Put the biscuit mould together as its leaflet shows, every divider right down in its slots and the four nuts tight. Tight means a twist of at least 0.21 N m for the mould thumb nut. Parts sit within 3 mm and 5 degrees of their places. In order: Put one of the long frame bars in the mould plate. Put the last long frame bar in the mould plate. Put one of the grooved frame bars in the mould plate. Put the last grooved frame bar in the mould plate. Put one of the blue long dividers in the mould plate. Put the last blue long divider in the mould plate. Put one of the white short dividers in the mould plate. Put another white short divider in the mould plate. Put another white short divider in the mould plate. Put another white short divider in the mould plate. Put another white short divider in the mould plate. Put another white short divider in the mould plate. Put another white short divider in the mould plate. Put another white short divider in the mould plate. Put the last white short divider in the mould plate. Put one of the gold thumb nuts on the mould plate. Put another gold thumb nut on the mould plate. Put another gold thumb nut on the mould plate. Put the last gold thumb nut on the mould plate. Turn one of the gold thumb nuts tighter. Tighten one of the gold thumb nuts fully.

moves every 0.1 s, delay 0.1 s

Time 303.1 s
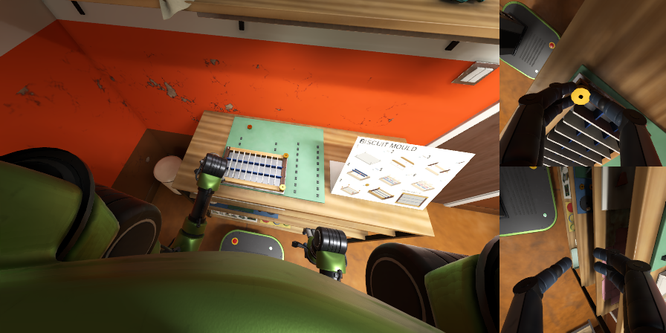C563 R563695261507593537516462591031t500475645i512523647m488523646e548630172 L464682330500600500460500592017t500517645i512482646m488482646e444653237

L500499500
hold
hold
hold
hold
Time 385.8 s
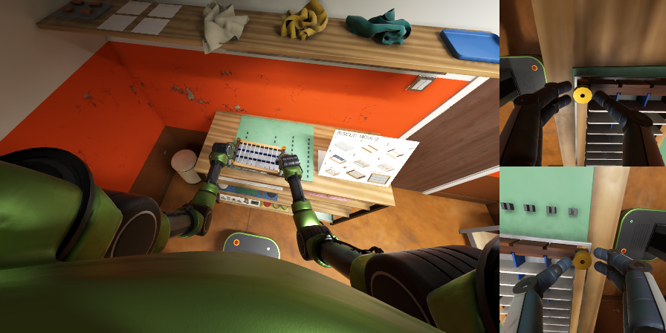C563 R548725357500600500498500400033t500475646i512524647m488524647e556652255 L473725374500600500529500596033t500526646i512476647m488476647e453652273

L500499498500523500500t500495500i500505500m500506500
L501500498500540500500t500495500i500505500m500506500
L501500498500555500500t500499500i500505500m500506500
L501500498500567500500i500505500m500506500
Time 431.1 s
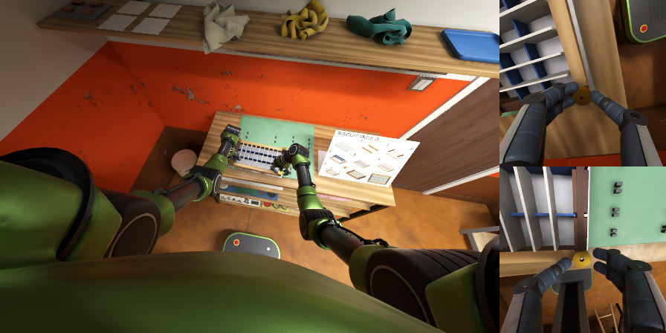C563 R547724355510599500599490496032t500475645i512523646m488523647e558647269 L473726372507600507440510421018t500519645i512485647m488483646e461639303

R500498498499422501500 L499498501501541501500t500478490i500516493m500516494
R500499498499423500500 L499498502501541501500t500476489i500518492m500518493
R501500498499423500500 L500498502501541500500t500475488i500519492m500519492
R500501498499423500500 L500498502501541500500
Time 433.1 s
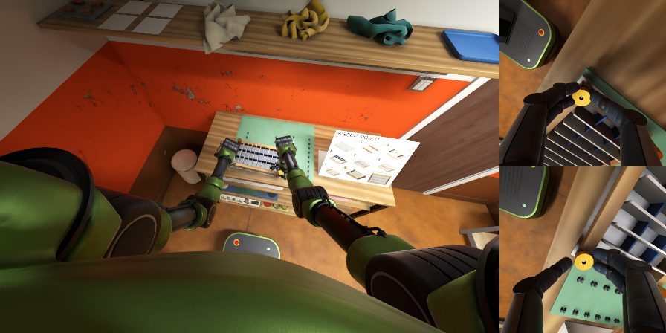C563 R548726354498600508466491594031t500475645i512523646m488523647e553639285 L473726373503600491468509594016t500518645i512487646m488483646e457650279

L505497501501532499500t500476489i500517492m500520491
hold
L504497500501510498500
Lt500478490i500520491m500519492
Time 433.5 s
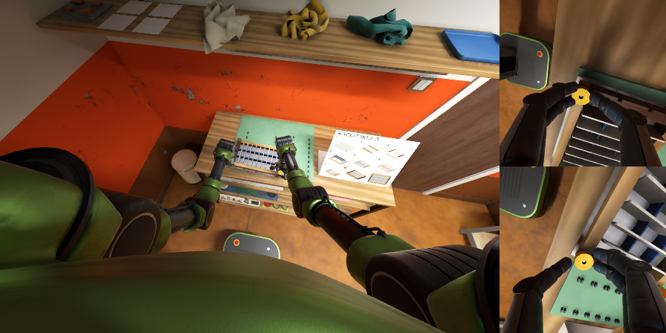C563 R548726354498600508466491594031t500475645i512523646m488523647e553639285 L473726373499600491503509600016t500517645i512485647m488483646e456651278

hold
hold
hold
hold
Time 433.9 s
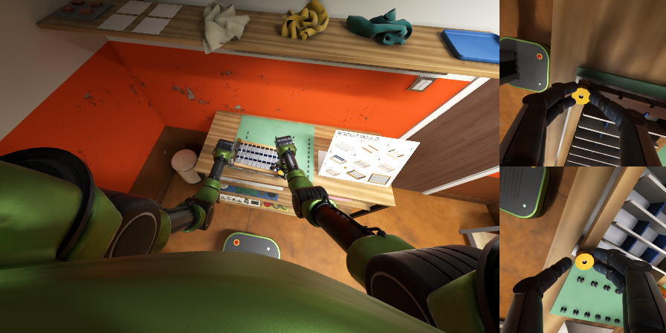C563 R548726354498600508466491594031t500475645i512523646m488523647e553639285 L473726374500600491507509599015t500517645i512485647m488484646e455651278

Li500521490
hold
R502499499
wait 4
R500499499500503501500t500505500i500496501m500494500 L502497499500496499500t500487495i500513495m500512496
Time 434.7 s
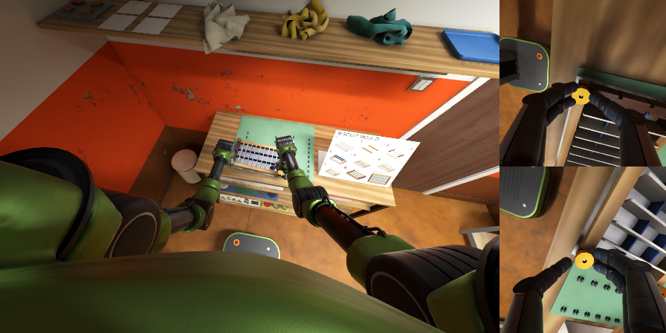C563 R548726354498600508466491594031t500475645i512523646m488523647e553639285 L473726374500600491507509599015t500517645i512485647m488484646e455651278

R499499499500507501500 L501497499500491499500t500498499i500502499m500502499
R499499499500516500500t500505500i500496500m500494500 L501495498500474499500t500501500i500499500m500499500
R499500499500525500500t500505500i500494500m500494500 L501494498499455499500t500502500i500498500m500498500
R499500499500532500500t500500501i500494500m500497500 L500493498499439499500t500503500i500497500m500497500
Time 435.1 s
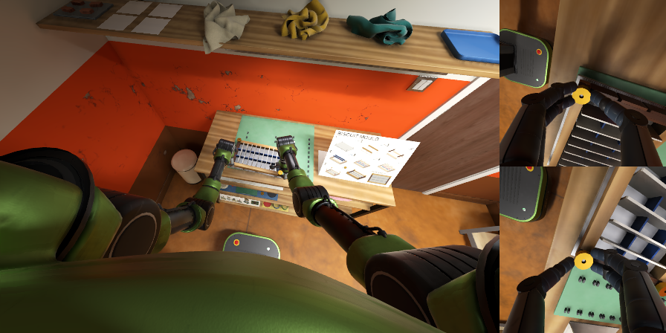C563 R548726354498600508475491596022t500480645i512520647m488518647e553638285 L473726373501600491494509599020t500520645i512483647m488482646e455651277

R499499499500537500500t500501500i500499500 L500494499500429500500t500503500i500494500m500495500
R499499498500539500500t500509496i500495497m500493497 L499496499500425501500t500503500m500496500
R500499498500540500500t500519491i500489495m500486494 L499497499500423501500t500503500
R499499499500540501500t500524489i500483493m500482492 L499498499500422501500t500502500
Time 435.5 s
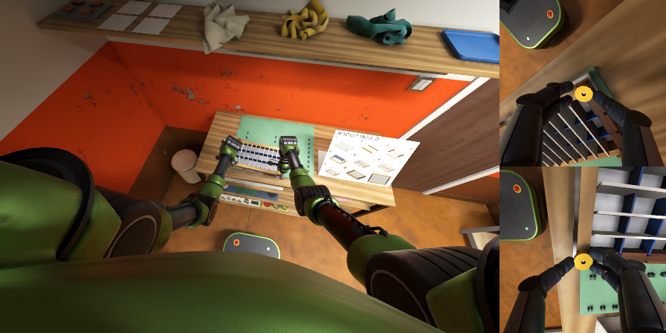C563 R548726354502600509512491599019t500481645i512518646m488516647e554638286 L473725373508599493430511571029t500524645i512477647m488478646e458650281

R499498500501540501500t500523489i500482493m500481492 L498498499499422501500t500501500m500499500
R498498500501540501500t500524489i500481493 L498498498499423501500t500499500
R498498500501540500500m500481492 L499498498498424501500
R498498501500534501500 L499498497498435501500
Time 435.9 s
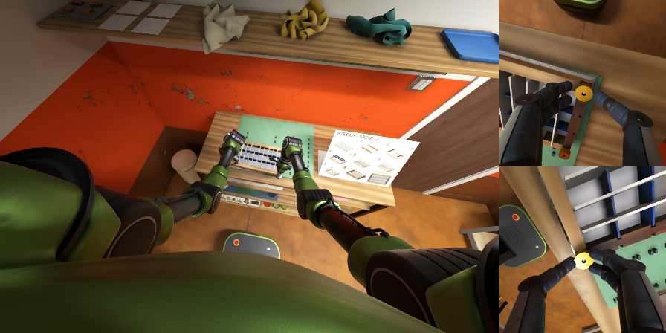C563 R547726354505600508551491585016t500482645i512517646m488514646e556640284 L473724373511599501401511497031t500525645i512476647m488477646e461646291

R498498501500526501500 L499499498498450501500
R499498500500520500500 L499499498499463500500
R500498499501516500500 L500499498499470500500
R500498499501514500500 L500498498499473500500
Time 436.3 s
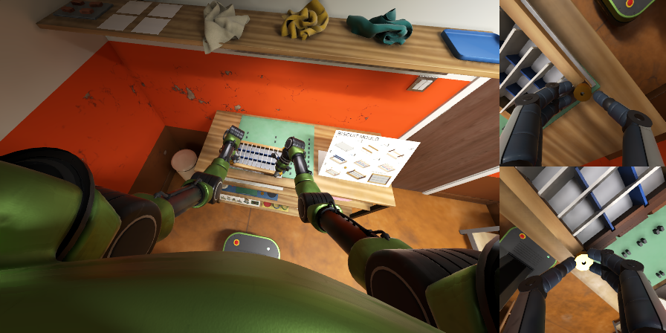C563 R547726354507600506573491568016t500483644i512515646m488516647e558641281 L473724372508600505417510445031t500524645i512476647m488477646e462642298

R500499499501514500500i500485493m500480491 L500499498499473500500
R500499499500520500500 L501500498500462499500
R500499499500527500500 L501501498500449499500
R500499499500498500500 L500499498500505500500
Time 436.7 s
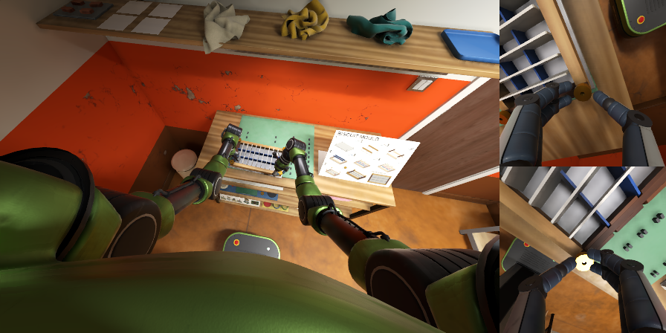C563 R547726355508600505583491555016t500483644i512514646m488517647e558643279 L473724373506600508439510421031t500524645i512476647m488477646e462640301

hold
hold
hold
hold
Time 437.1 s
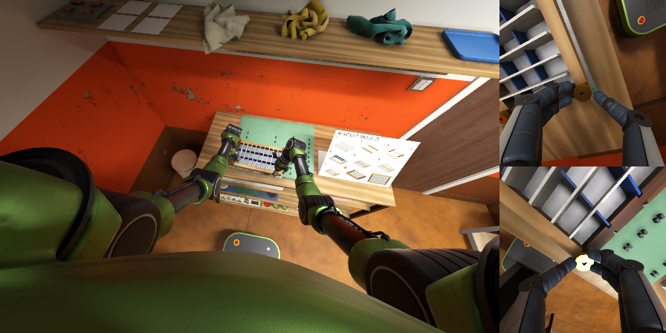C563 R547726355507600505581491558016t500483644i512515646m488517647e558643279 L473724372507600507433510426031t500524645i512476647m488477646e462640301

L500500499500478501500
Rt500517493i500489496m500483493 L499501499501454501500
Rm500482493 L500503498500434501500
Rt500520491i500487495m500480492 L500504497500430500500
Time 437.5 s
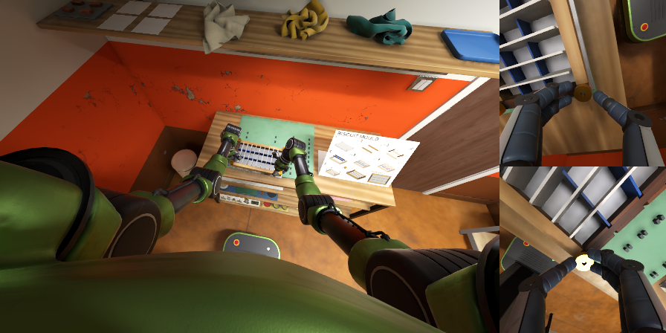C563 R547726355507600505581491559016t500483644i512515646m488517647e558642279 L473725373505600508444510418031t500524645i512476647m488477646e461639302

Rt500519492i500488495m500481492 L500503497499446500500
Rt500515494i500491496m500484494 L500501498499467500500
L500500498
hold
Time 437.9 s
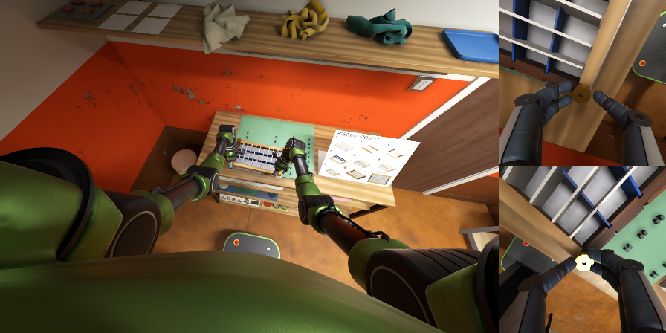C563 R547726355507600505581491559016t500483644i512515646m488517647e558642279 L473726372499600509504509401031t500524645i512476647m488477646e459638304

Ri500490496
hold
Lt500496500i500505499m500504500
L500499499500503500500i500506499
L500499499500508500500t500495500m500504500
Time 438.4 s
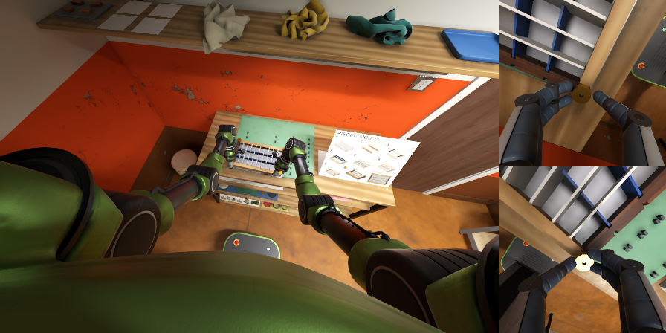C563 R547726355507600505581491559016t500483644i512515646m488517647e558642279 L473726372499600509507509401029t500523645i512477647m488477646e459638304

L500499499500518500500t500495500i500505500m500504500
L500499499500528500500i500499500m500504500
L499499499500535500500t500501500i500499500m500504500
L499499499500539500500t500496499i500504499
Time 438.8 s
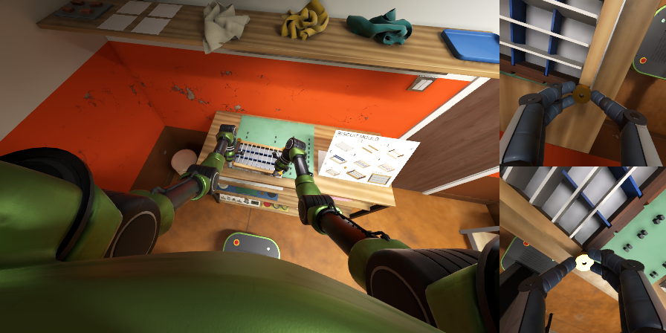C563 R547726355507600505581491559016t500483644i512515646m488517647e558642279 L473726372500600509492509401021t500519646i512481647m488482646e459638305

L499499499500540500500t500485494i500512496m500509496
L500499499500541500500t500476489i500519493m500514494
L500498499500541500500t500474487i500520492m500517492
L501498499500541500500t500476488m500516493
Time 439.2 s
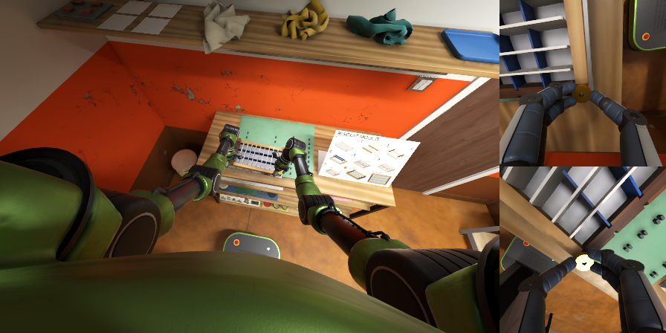C563 R547726355507600505581491559016t500483644i512515646m488517647e558642279 L472726372504600508454509412017t500518645i512482646m488485646e461638304

Rt500517493i500488495m500481492 L502498498500534501500i500522491m500513494
Rt500520491i500487494m500479490 L503498497500526501500t500479490i500523490m500511495
Rt500522490i500485494m500477490 L503498497500520501500i500525490
R501499498 L501498498500499500500
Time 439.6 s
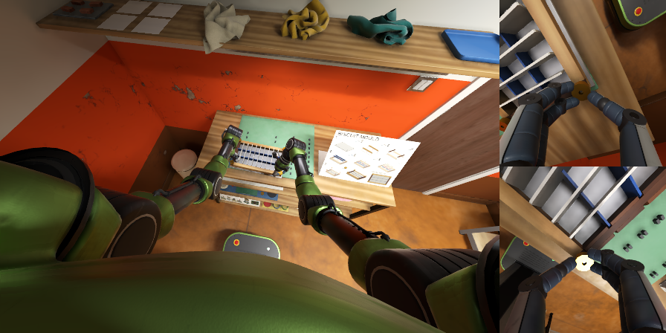C563 R547726354508600505581491559016t500483644i512515646m488517647e558643279 L472726373507600506425509435014t500515644i512480647m488489645e462640301

hold
R501499498500500500500
hold
Li500526489m500507497
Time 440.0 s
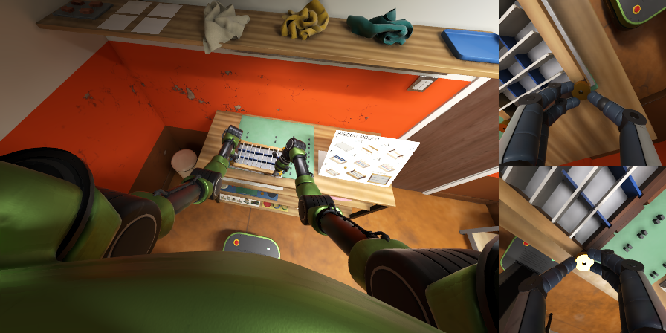C563 R547726354507600505581491559016t500483644i512515646m488517647e558643279 L472726373506600506424509435014t500515644i512480647m488489644e462640301

Rt500520491i500486494m500478490 Lt500481492i500523491
Rt500515494i500491496m500483493 Lt500491497i500511497m500503499
Rt500516493i500489495m500482492 Lt500501500i500499500m500499500
Rt500519492i500487495m500480491 Lt500502500i500498500m500498500
Rt500521491i500485494m500478490 Lt500503500i500497500m500497500
Rt500522490 Lt500503500i500497500m500496500
Lt500503500i500497500m500496500
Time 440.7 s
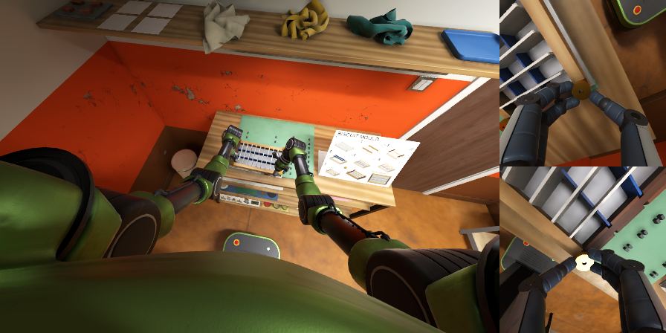C563 R547726354507600505581491559016t500483644i512515646m488516647e558642279 L472726373506600506425509434018t500518644i512477647m488488644e462640301

Li500499500m500497500
Lt500500499m500498500
Lm500499500
hold
L501499498499500501500t500502501m500496501
L502499498497500503500t500503502i500501500m500494502
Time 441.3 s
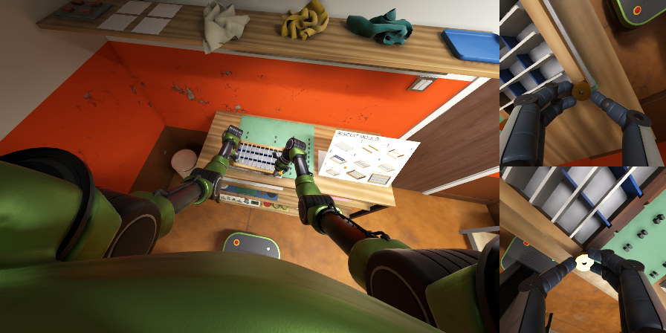C563 R547726354507600505581491559016t500483644i512515646m488516647e558642279 L472726373507600506425509434024t500520643i512475647m488484644e462640301

L504499497496500505500t500504502i500501499
L505498497495500506500m500496501
L504498497496500505500
hold
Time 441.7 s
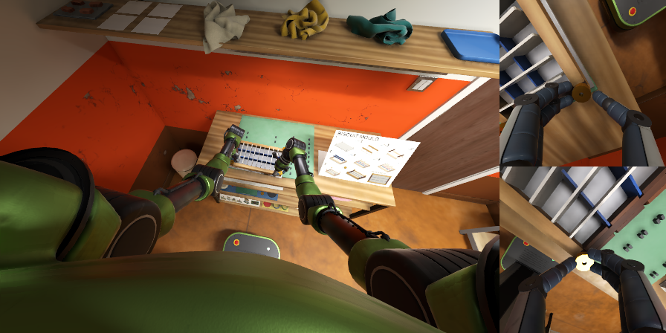C563 R547726354507600505581491559016t500483644i512515646m488516647e558642279 L473726373503600503425504434029t500524645i512476647m488478646e464637304

hold
hold
hold
hold
hold
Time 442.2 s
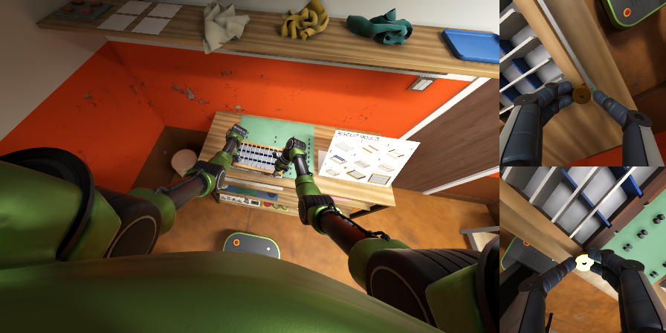C563 R547726354507600505581491559016t500483644i512515646m488516647e558642279 L473726372500600500425500434030t500524645i512476646m488477646e465636307

Rm500477490
L501498498
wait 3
Ri500484493m500476489 Lt500499500i500501500m500501500
Rt500523489m500476488 Lt500495500i500505500m500504500
hold
Lt500495500i500505500m500504500
Lt500501500i500505500m500504500
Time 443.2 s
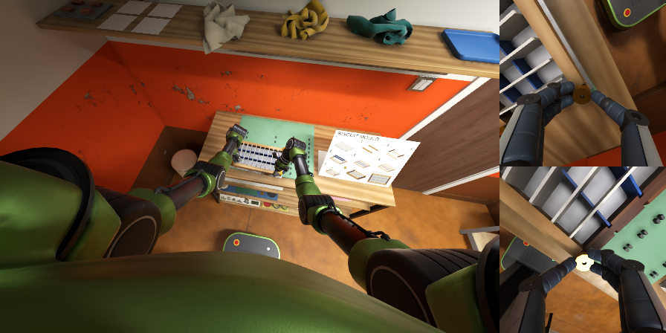C563 R547726354507600505581491559015t500483644i512515646m488516646e558642279 L473726372500600500425500434023t500520645i512480646m488480646e465636306

Lt500501500i500505500m500504500
Li500505500m500499500
Lt500497499i500501499m500501499
Lt500486495i500508496m500510496
Lt500479491i500514494m500516494
Lt500482492
Lt500483493m500514495
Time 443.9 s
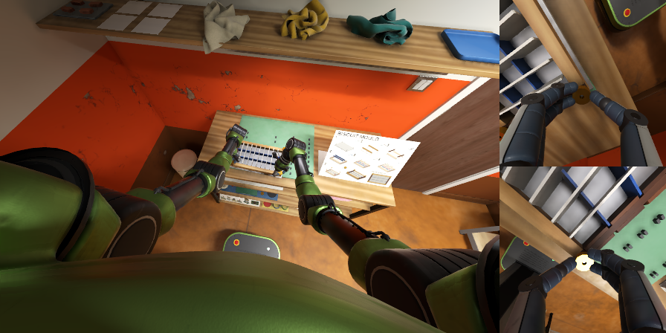C563 R547726354507600505581491559015t500483644i512515646m488516646e558642279 L473726372500600500425500434017t500518644i512485646m488483646e465636306

Lt500481492i500515494m500516494
L501498499500503500500t500479490i500517493m500518493
L501498499500507500500t500476489i500518492m500520492
L501498499500510500500t500476488i500518492
L500498499500512500500t500478490i500516493m500517493
L500498499500513500500t500476488i500518492m500519492
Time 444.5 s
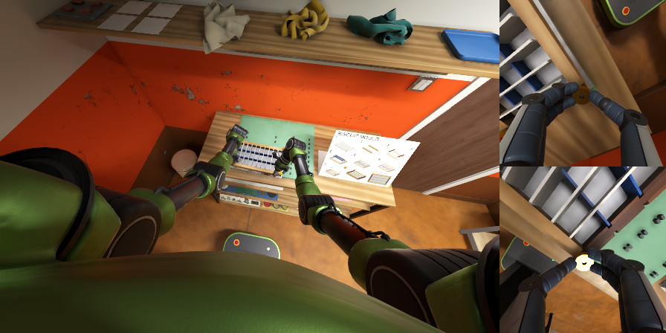C563 R547726354507600505581491559015t500483644i512515646m488516646e558642279 L473726372500600500422500438016t500518644i512486645m488484646e465636306

L500498499500513501500
L501498499500514501500
L501498499500514501500
L501498498500512500500
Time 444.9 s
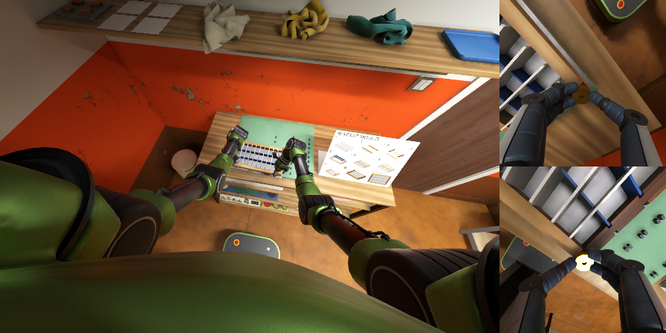C563 R547726354507600505581491559015t500483644i512515646m488516646e558642279 L473726372500600500414500448016t500517644i512485646m488484646e465637304

L501498498500510500500
L500499498500498500500
hold
hold
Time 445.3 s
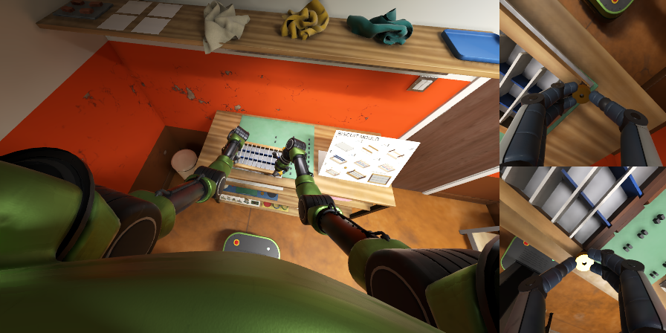C563 R547726354507600505581491559015t500483644i512515646m488516646e558642279 L473726372500600500410500457016t500517644i512485646m488485645e465638302

hold
hold
R501499499500504500500
R501498499500508500500
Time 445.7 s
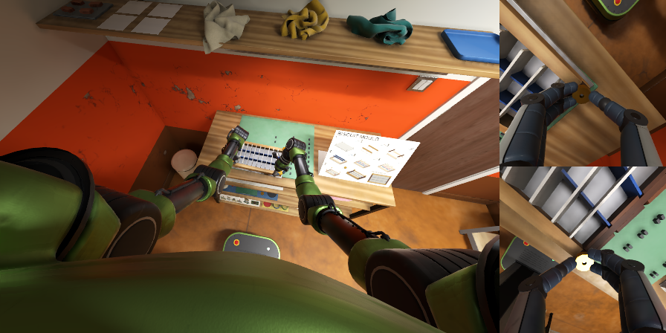C563 R547726354507600505581491559015t500483644i512515646m488516646e558642279 L473726372500600500412500452016t500517644i512485646m488484646e465638303

R501498499501511500500
R501498499501513500500
R501498499501513500500
R501498499500513500500
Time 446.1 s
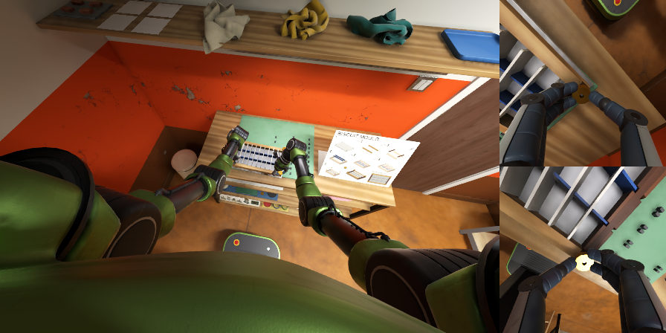C563 R547726354508600504586491550016t500483644i512515646m488517646e558643278 L473726372500600500412500452016t500517644i512485646m488484646e465638303

R500499499500500500500 L500499498500500500500
Rt500523490m500475488
hold
hold
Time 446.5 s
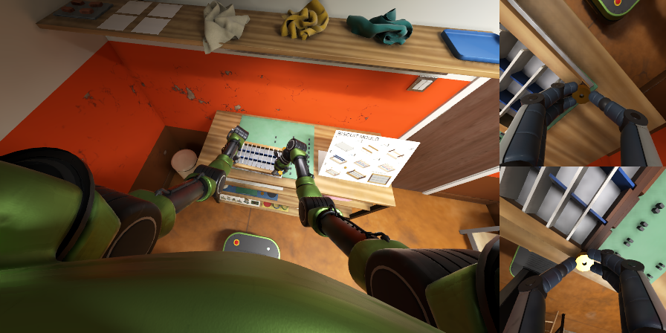C563 R547726355508600504587491548016t500483644i512515646m488517646e558643278 L473726372500600500412500452016t500517644i512485646m488484646e465638303

hold
Lt500477489i500520491
R501498498501505500500
R501498498501508500500
R501498499501512500500
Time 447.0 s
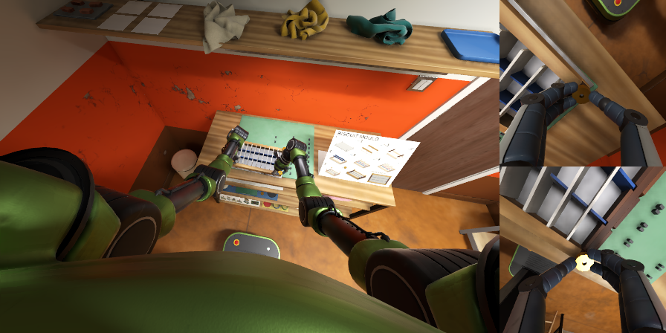C563 R547726355508600504587491548016t500483644i512515646m488517646e558643278 L473726372500600500412500452016t500517644i512485646m488484646e465638303

R501498499500513500500
R501498499500514500500
R500499498500498500500 L500499498500500500500
hold
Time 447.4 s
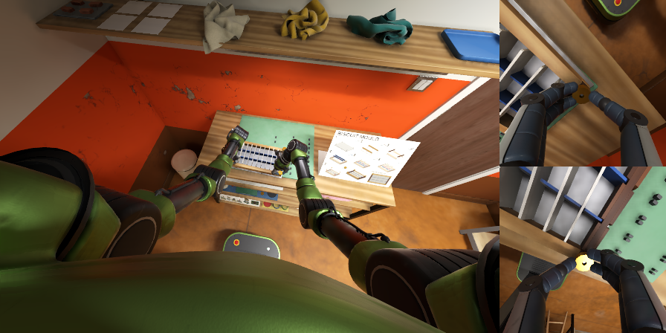C563 R547726355508600503592491537016t500483644i512514646m488517646e559644276 L473726372500600500412500452016t500517644i512485646m488484646e465638303

R500499498
hold
hold
hold
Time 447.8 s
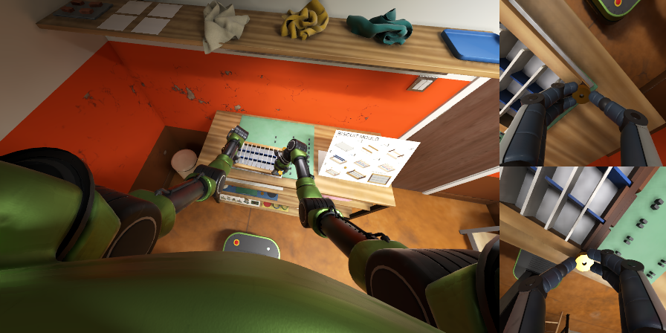C563 R547726355508600504590491543016t500483644i512515646m488517646e558644277 L473726372500600500413500452016t500517644i512485646m488484646e465638303

R500499498500502500500
R500499499500504500500
hold
R500499498501503500500
hold
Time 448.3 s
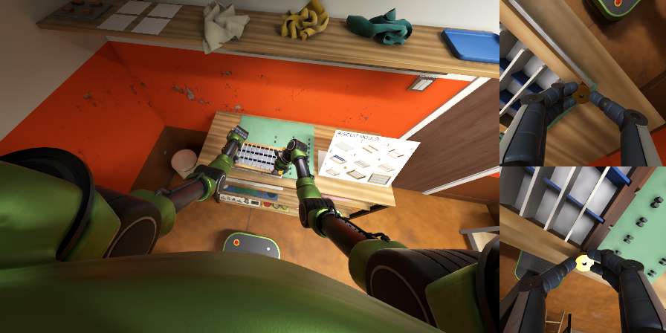C563 R547726355508600503591492541016t500483644i512514646m488517646e558644277 L473726372500600500413500452016t500517644i512485646m488484646e465638303

hold
Rm500474487
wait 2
Rt500512495i500492497m500486494 Lt500488495i500511496m500510496
Rt500499500i500499500m500499500 Lt500501500i500501500m500501500
Rt500499500i500501500m500501500 Lt500501500i500499500m500499500
Rt500498500i500503500m500502500 Lt500502500i500498500m500497500
Rt500497500i500504500m500503500 L500499498t500503500i500497500m500496500
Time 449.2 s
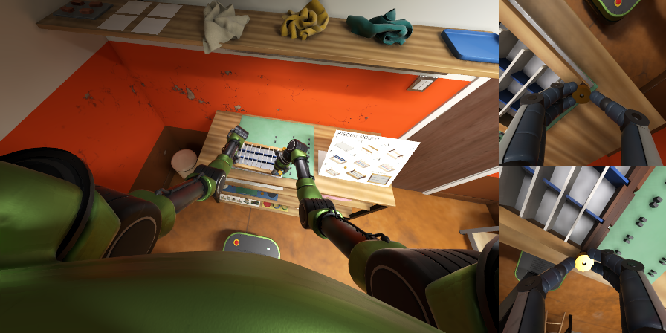C563 R547726355508600504591491541019t500481645i512516646m488519647e558644276 L473726372500600500412500452019t500519644i512483646m488483646e465638303

Rt500494500i500507500m500505500 Lt500507500i500492500m500492500
Ri500507500m500505500 Lt500507501i500491500m500492500
Rt500497501i500507500 Lt500504501i500494500
Ri500503501m500501500 Lt500502501m500498501
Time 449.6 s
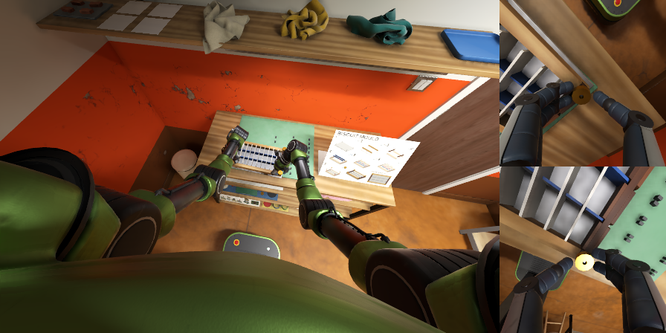C563 R547726355508600504591491540030t500476645i512522646m488523647e558644276 L473726372500600500412500452032t500525644i512477646m488476646e465638304

R500499500i500500501
Ri500499500 L499499499500502500500
Rt500499500 L499498499500504500500
R500496499500512500500 L499497499501517500500
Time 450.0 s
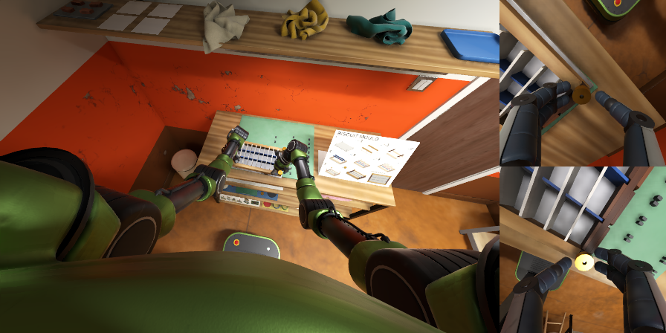C563 R547726355508600504591491540033t500475646i512525647m488524647e558644276 L473726372500600500412500452036t500527645i512474646m488474647e465638304

R500490499500532500500 L500495499501537500500
R500485499500552500500 L500493499501555500500
R500482499500565500500 L500490498500566500500
R502483506501560502500 L499487498500570501500
